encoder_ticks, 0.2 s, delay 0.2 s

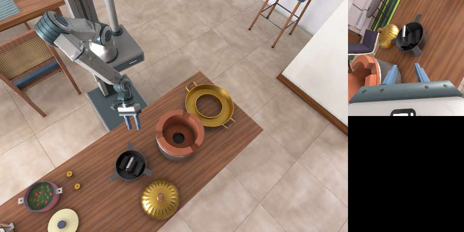R joints 54 44 55 129 -135 41 -16, 596 -102 144, 70 -20 -69, -65 -58 -49, 48. Torso joints 522. Base. Camera 1023 -237 1143, -33 31 -89, 57 82 7
2660,2543,2670,3511,513,2517,1860,48,522,0,0,2048

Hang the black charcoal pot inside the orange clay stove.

2662,2541,2672,3513,513,2517,1861,48,522,97,-6,1964
